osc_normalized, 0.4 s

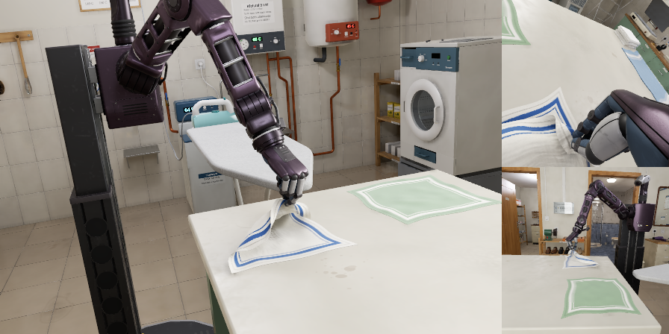R 318 -565 98, -7 11 -99, 51 -85 -13, 0, tips 13 27 103, 18 35 103, 4 35 103, -8 36 47, -18 35 43. Camera 39 -1390 425, 23 93 -27, 96 -26 -9

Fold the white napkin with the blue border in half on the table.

[0.011, -0.031, 0.017, -0.023, -0.019, -0.064, 1.00, 0.000, 0.000, 0.000, 0.000, 0.000, 0.000, 0.000, 0.000, 0.000, 0.000, 0.000, 0.000, 0.000, 0.000, 0.000]
